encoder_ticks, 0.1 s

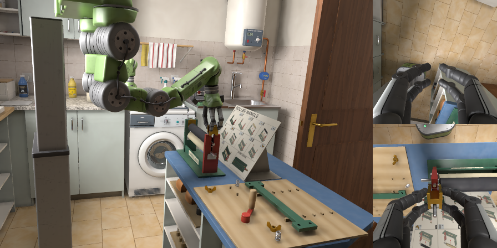R joints -16 -8 75 54 115 150 50, 526 -83 225, 13 -2 -99, 13 99 0, 23, tips 18 -19 145, 18 19 145, -18 19 145, -18 -19 145. L joints 59 0 73 40 121 147 -111, 326 598 197, 0 0 -100, 99 11 0, 16, tips 18 16 147, 18 -16 147, -18 -16 147, -18 16 147. Torso joints 786. Base. Camera -118 -1154 524, 42 88 -23, 91 -42 6
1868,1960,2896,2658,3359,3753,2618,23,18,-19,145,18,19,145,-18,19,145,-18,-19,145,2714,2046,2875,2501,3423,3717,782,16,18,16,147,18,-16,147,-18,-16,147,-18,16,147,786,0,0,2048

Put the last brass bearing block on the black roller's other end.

1868,1953,2870,2670,3399,3704,2659,8,18,6,133,18,-17,126,-18,-17,126,-18,16,126,2715,2045,2869,2506,3427,3712,786,16,18,16,147,18,-15,147,-18,-16,147,-18,16,147,788,0,0,2048
